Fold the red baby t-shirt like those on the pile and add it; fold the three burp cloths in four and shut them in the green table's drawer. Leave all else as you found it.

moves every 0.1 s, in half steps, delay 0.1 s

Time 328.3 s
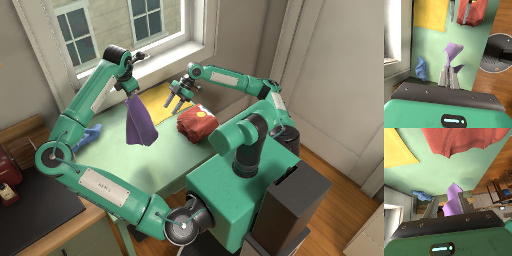C548 R476747502446571454564500423049e594737525 L444698471502597524565517426004e408675376

hold
hold
hold
hold
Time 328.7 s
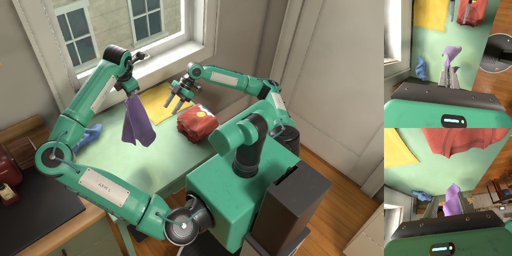C548 R476747502446571454564500423049e594737525 L444698471502597524565517426004e408675376

hold
hold
hold
hold
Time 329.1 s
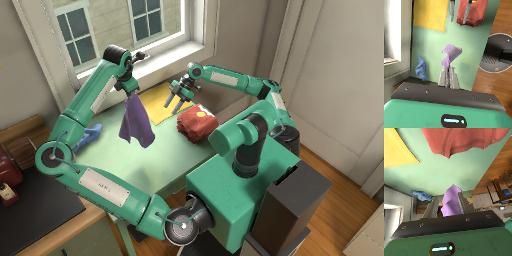C548 R476747502446571454564500423049e594737525 L444698471502597524565517426004e408675376

hold
hold
hold
hold
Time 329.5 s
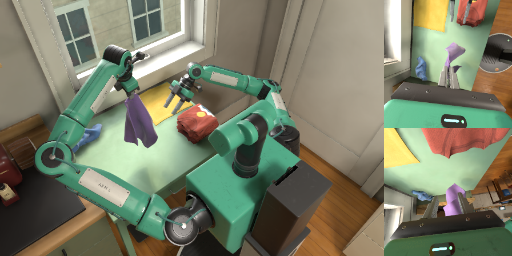C548 R476747502446571454564500423049e594737525 L444698471502597524565517426004e408675376

hold
hold
hold
hold
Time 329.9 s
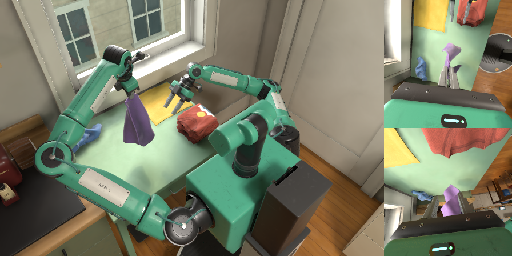C548 R476747502446571454564500423049e594737525 L444698471502597524565517426004e408675376

hold
hold
hold
hold
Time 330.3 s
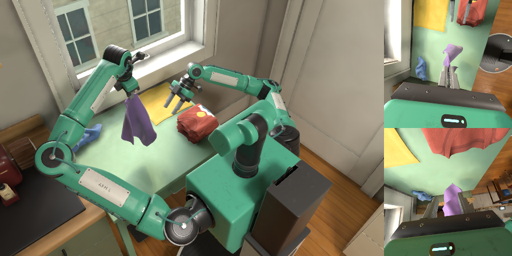C548 R476747502446571454564500423049e594737525 L444698471502597524565517426004e408675376

hold
hold
hold
hold
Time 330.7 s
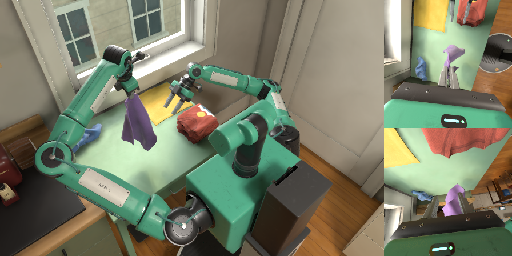C548 R476747502446571454564500423049e594737525 L444698471502597524565517426004e408675376

hold
hold
hold
hold
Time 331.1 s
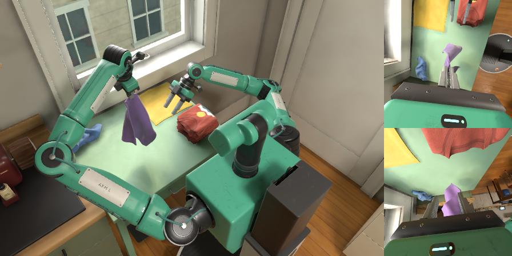C548 R476747502446571454564500423049e594737525 L444698471502597524565517426004e408675376

hold
hold
hold
hold
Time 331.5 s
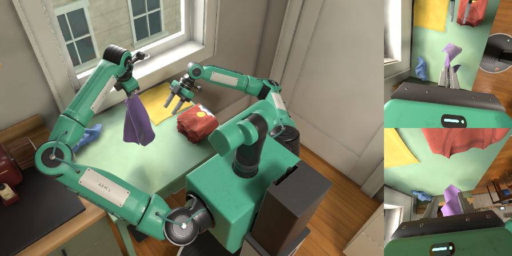C548 R476747502446571454564500423049e594737525 L444698471502597524565517426004e408675376

hold
hold
hold
hold
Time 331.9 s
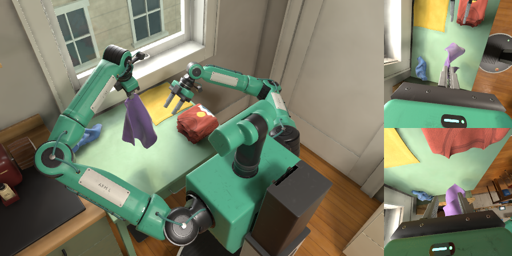C548 R476747502446571454564500423049e594737525 L444698471502597524565517426004e408675376

hold
hold
hold
hold
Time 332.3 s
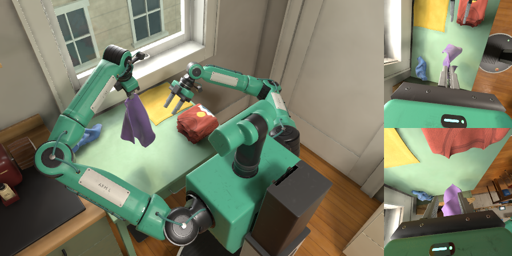C548 R476747502446571454564500423049e594737525 L444698471502597524565517426004e408675376

hold
hold
hold
hold
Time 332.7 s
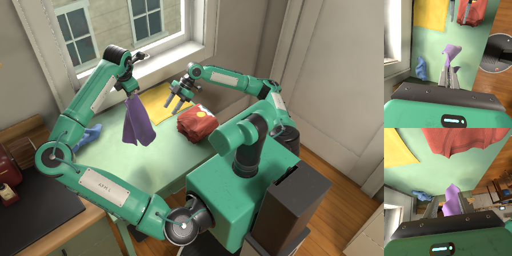C548 R476747502446571454564500423049e594737525 L444698471502597524565517426004e408675376

hold
hold
hold
hold
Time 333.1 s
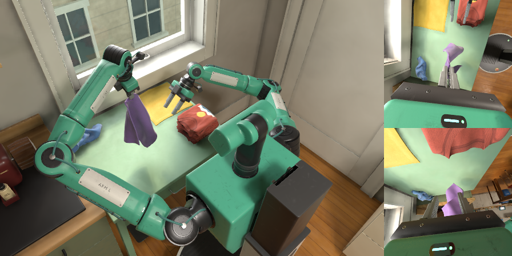C548 R476747502446571454564500423049e594737525 L444698471502597524565517426004e408675376

hold
hold
hold
hold
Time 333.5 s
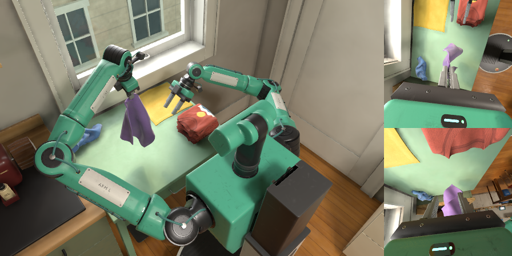C548 R476747502446571454564500423049e594737525 L444698471502597524565517426004e408675376

hold
hold
hold
hold
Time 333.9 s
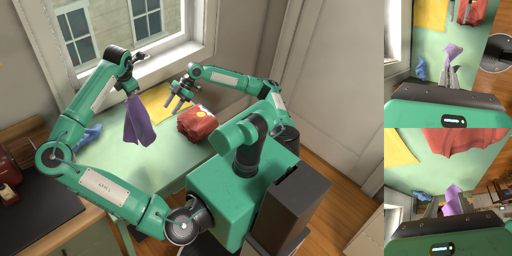C548 R476747502446571454564500423049e594737525 L444698471502597524565517426004e408675376

hold
hold
hold
hold
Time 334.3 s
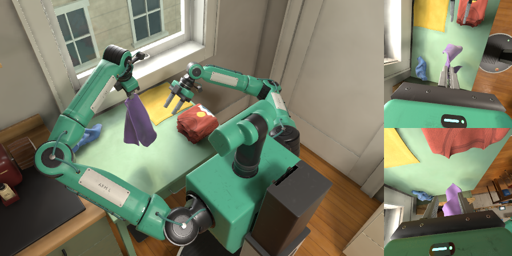C548 R476747502446571454564500423049e594737525 L444698471502597524565517426004e408675376

hold
hold
hold
hold
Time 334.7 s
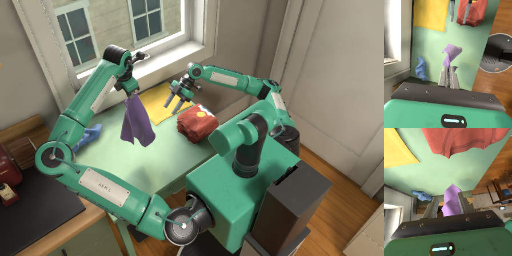C548 R476747502446571454564500423049e594737525 L444698471502597524565517426004e408675376

hold
hold
hold
hold
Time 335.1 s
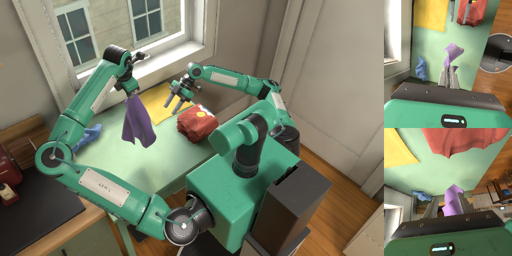C548 R476747502446571454564500423049e594737525 L444698471502597524565517426004e408675376

hold
hold
hold
hold
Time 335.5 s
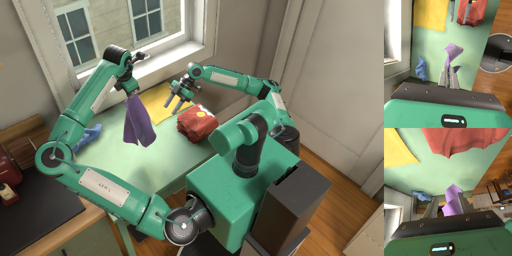C548 R476747502446571454564500423049e594737525 L444698471502597524565517426004e408675376

R496498499499496502503 L498500499500510503500
R490498502497494503500 L496504499501520506500
R486500504496492505500 L494504498501524506500
R486498504496492505500 L493504496501526506500e499504502
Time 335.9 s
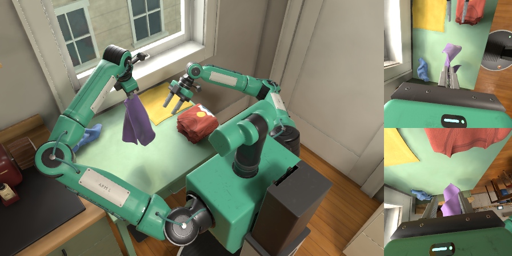C548 R475747502446569452566500425052e593737524 L443699471502597524559518421004e407675376

R487498503496492505500 L491504498499528507500
R487496503496492505500 L493502499499528507500
R487498503496492505500 L493504499499528507500
R487498503497494503503 L493504499499530507500
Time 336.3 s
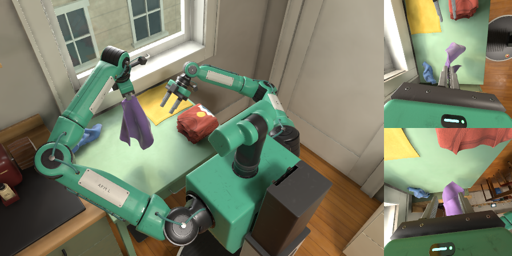C548 R472747504447566447571500429052e589739524 L441700471502597523541520411004e407676376

R489498501497494503500 L491504498499532507500
R489498501497492503500 L491504498499534507500
R490498499497494503500 L491504498499530507500
R491498498497496503500 L494502498499524504500
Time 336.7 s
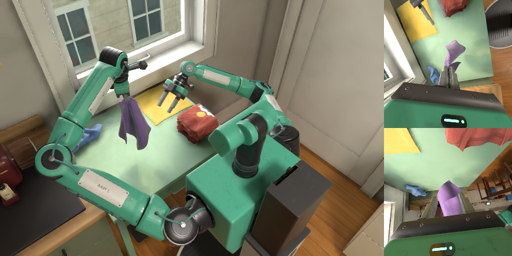C548 R470747504448564443575500433055e585740524 L439701471502598522518521404004e406679377

R496498499499496502500 L496502499499520504500
R496498499499496502500 L496502499499520504500
R494498498499496502500 L496502499499522504500
R494498498499496502500 L494500498499522504500
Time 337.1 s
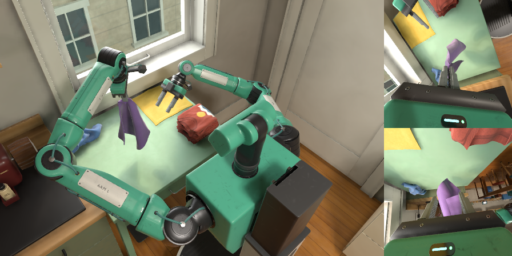C548 R468747505449562440577500436055e583741523 L438702471502598520501520402004e406680378

R494498498499496502500 L494500498499522504500
R495498496499498502500 L494502498499522504500
R495498496499498502500 L496502499501522506500
R494498498499496502500 L496502499501524506500e500502500
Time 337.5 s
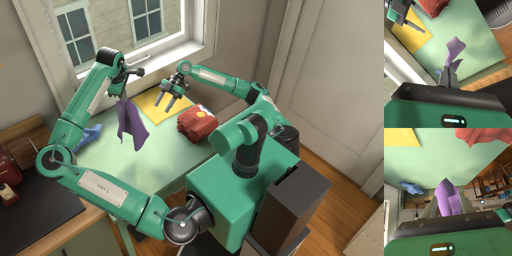C548 R466747504450561438578500438055e581742523 L436703471502598519484519403004e406681378

R494498498499496502500 L494502498499524504500
R494498498497496503500 L494500498499524504500
R494498498496496502500 L494500498499524504500
R494500498497496500500 L496502499499522504500
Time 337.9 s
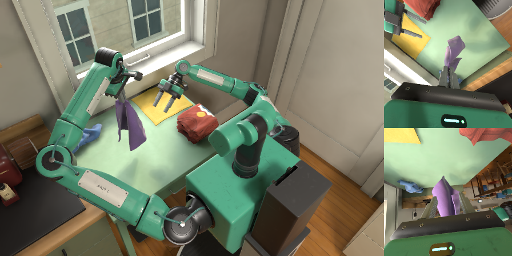C548 R465747504451559435580500440055e579742523 L435704471502598518466518408004e405682378

R495498496499496502500 L494502498499522504500
R495498496499496502500 L494502498499524504500
R494498498499496502500 L494502498499522504500
R494498498499496502503 L494502501499522504500
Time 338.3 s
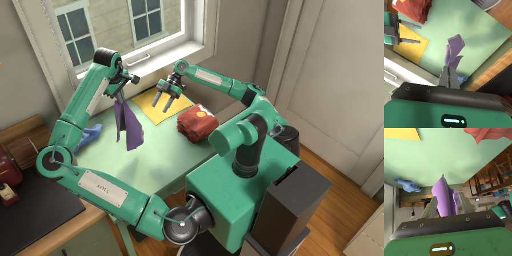C548 R464747504453557433582500443055e576743522 L433704471502599517450516415004e405683379

R495500496 L494502501500522503500
R495500496499498502500 L496502499500522503500
R494500498499496502500 L495502496499520504500
R493498496499496502500 L496502499499520504500
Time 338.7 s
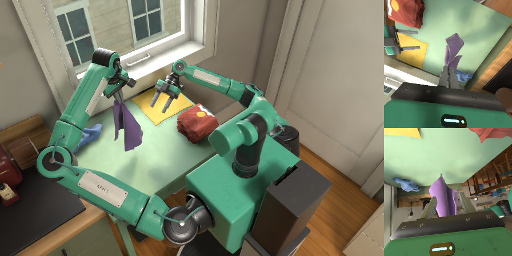C548 R462748504454556431583500445058e574743522 L432705472502599516436514424004e405684379

R494498495499496502500 L496502499499520504500
R495498496499496502500 L494502498499520504500
R493500496497494500500 L494504498499524504500
R487500494496494502500 L493506499499528504500
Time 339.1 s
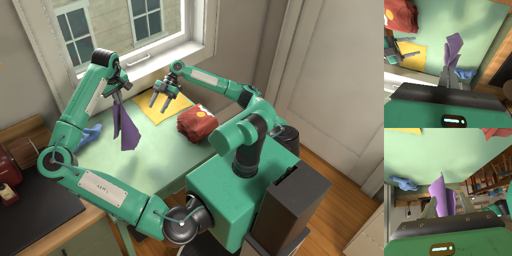C548 R461748503456555429585500447058e572744521 L431706472501599515425511434004e405685380

R485500493497492503500 L493506499499530504500
R488500493497492503500 L493506499499528504500e500502503
R488500493496492502500 L494506498502526504500
R488502493496492502500 L494506498502526504500
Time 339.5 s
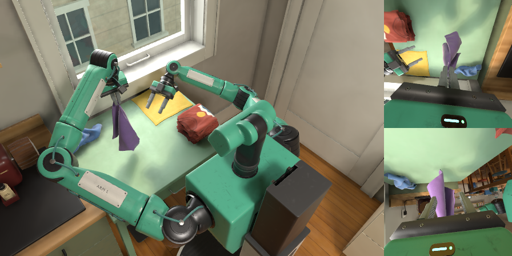C548 R458748502459552425588500452058e567744520 L429708472501599514413508451004e405686380

R486500491496494502500 L494508498499524504500
R486500491497494503500 L496508499497522503500
R488502490499492502500e474494494 L497508500497520503500
R488502490497492500500 L496508499500520503500
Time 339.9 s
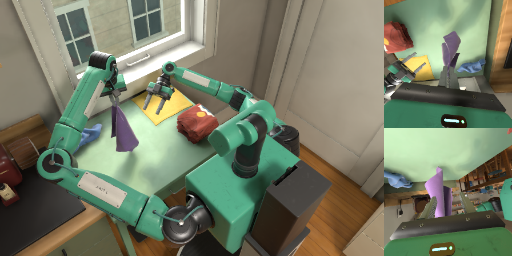C548 R455749501462549422590500457058e562745519 L427710472501599513405505468004e404688380

R488500490496494502500 L496508499500518503500
R488500490496494502500 L497506497499516502500
R494500492 L500504500499510502500
R500500497500498500500 L501500498
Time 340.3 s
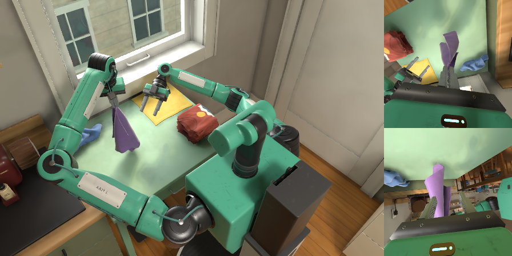C548 R452749499466547418593500462058e557744517 L426712472501599512402503481004e404689380

hold
hold
hold
hold
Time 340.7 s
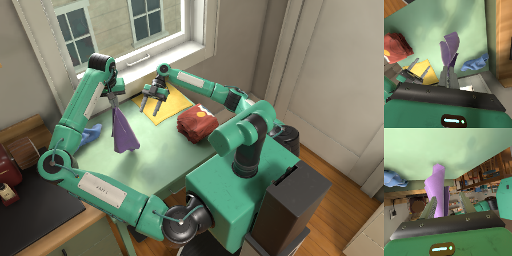C548 R451750499467547418593500463058e556744517 L426712472501599512402503482004e404689380

hold
hold
hold
hold
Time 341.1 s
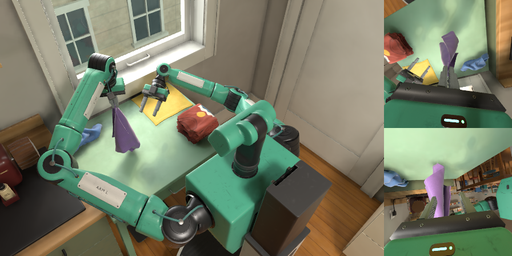C548 R451750499467547418593500463058e556744517 L426712472501599512402503482004e404689380

R501498498
hold
hold
hold
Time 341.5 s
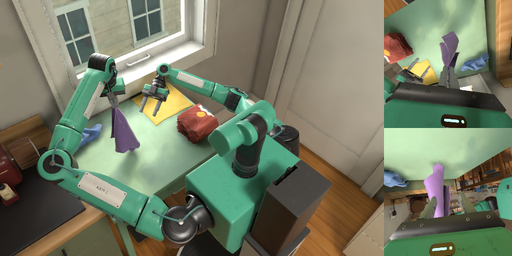C548 R451750499467547418593500463058e556744517 L426712472501599512402503482004e404689380

hold
hold
hold
hold
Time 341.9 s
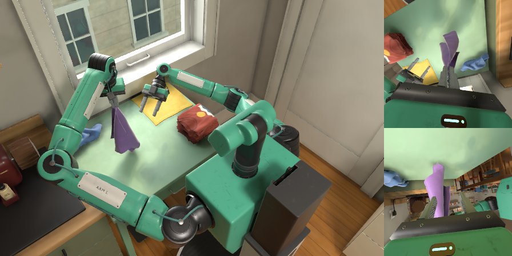C548 R451750499467547418593500463058e556744517 L426712472501599512402503482004e404689380

hold
hold
hold
hold
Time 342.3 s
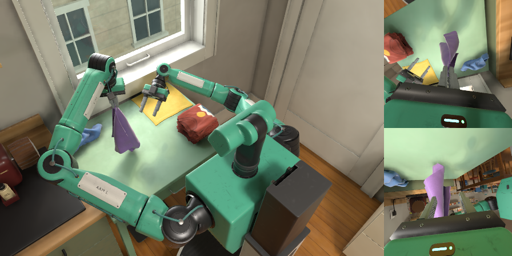C548 R451750499467547418593500463058e556744517 L426712472501599512402503482004e404689380

hold
hold
hold
hold
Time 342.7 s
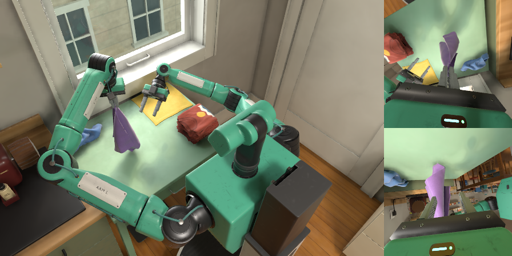C548 R451750499467547418593500463058e556744517 L426712472501599512402503482004e404689380

hold
hold
hold
hold
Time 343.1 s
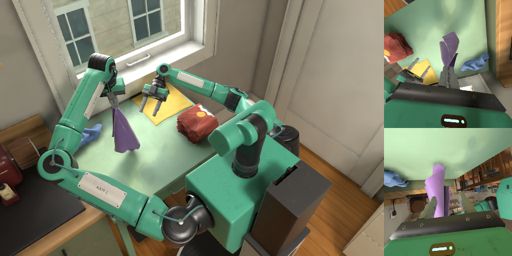C548 R451750499467547418593500463058e556744517 L426712472501599512402503482004e404689380

hold
hold
hold
hold
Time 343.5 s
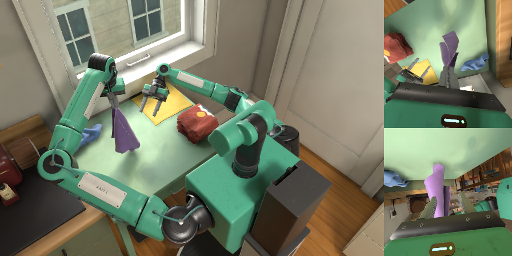C548 R451750499467547418593500463058e556744517 L426712472501599512402503482004e404689380

hold
hold
hold
hold
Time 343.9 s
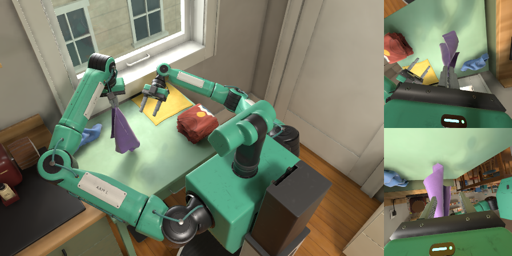C548 R451750499467547418593500463058e556744517 L426712472501599512402503482004e404689380

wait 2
R501498483503510500500
R504496467504520498497
R506496461504522495500
R506496461503522497500
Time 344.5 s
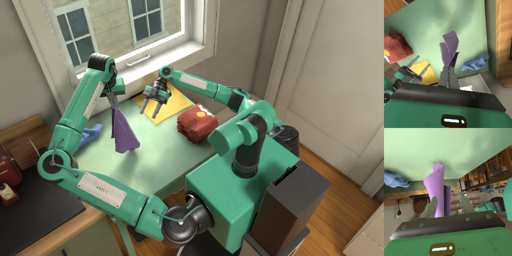C548 R451750494460549422589500454055e560746518 L426712472501599512402503482004e404689380

R504498461503520497500
R504498464503520497497
R502496463504520498500e525494508
R502498463504520498496
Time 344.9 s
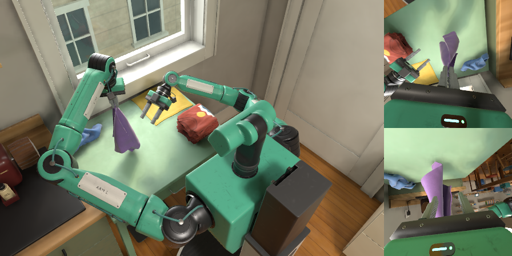C548 R452749486450552431581499441052e567748519 L426712472501599512402503482004e404689380

R500498456504524498500
R498500446504526495496
R494496445504526495500
R490496450505522497496
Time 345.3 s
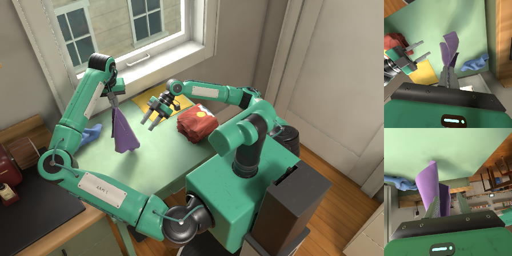C548 R451749476440555443568499427044e572745521 L426712472501599512402503482004e404689380

R485498459504516498500
R481500466501508498500
R476506470500504500500
R472512474
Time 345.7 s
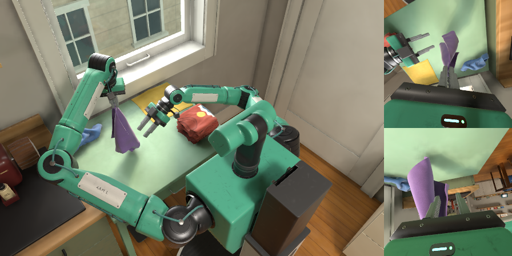C548 R447749468435557450561500421040e569743521 L426712472501599512402503482004e404689380

R471520478
R473526480
R474526481
R476524482e476506491
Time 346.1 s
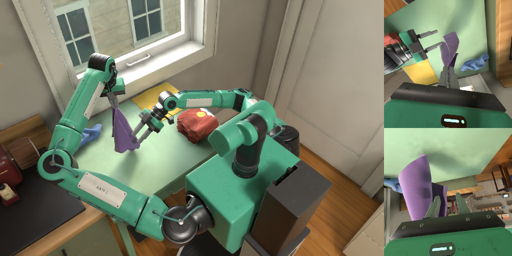C548 R441754463435557450560500420040e563745519 L426712472501599512402503482004e404689380

R480520483e478504492
R485514487
R487512487
R489508488
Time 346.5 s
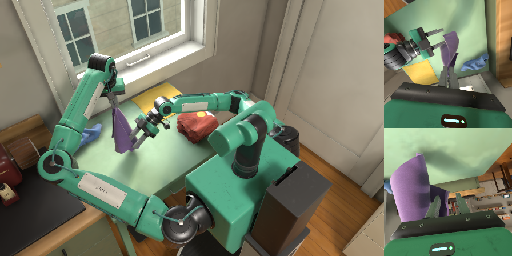C548 R436758460435557450560500420040e558747517 L426712472501599512402503482004e404690380

R495506493
hold
hold
R501496498
hold
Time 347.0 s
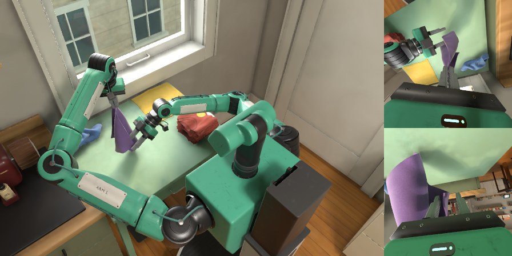C548 R435760459435557451560500420040e557747516 L426712472501599512402503482004e404689380

hold
R502498501
hold
hold
hold
